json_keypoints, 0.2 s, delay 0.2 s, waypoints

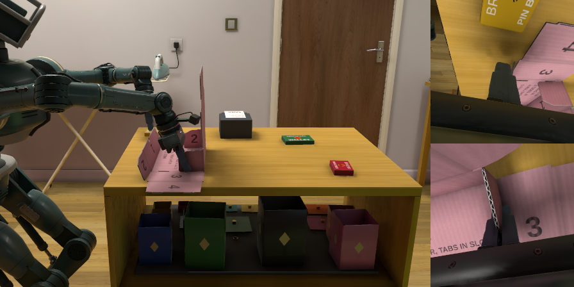R 632 -121 18, 37 3 -93, 7 -100 0, 2. L 450 205 49, 23 -40 -89, 97 11 20, 0. Base. Camera 830 -1386 483, -8 95 -29, 100 9 0
{"right": {"points": [588.0, -124.1, 129.1, 631.6, -109.7, 17.6, 633.2, -132.1, 17.6]}, "left": {"points": [422.6, 252.6, 155.6, 459.6, 205.7, 51.0, 440.1, 203.5, 47.0]}, "base": [0.0, 0.0, 0.000]}

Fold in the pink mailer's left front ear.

{"right": {"points": [590.3, -125.2, 109.6, 630.6, -113.3, -3.2, 631.9, -133.3, -3.1]}, "left": {"points": [425.7, 226.6, 155.4, 459.6, 179.5, 49.9, 440.0, 177.4, 46.4]}, "base": [0.3, -0.1, 0.000]}
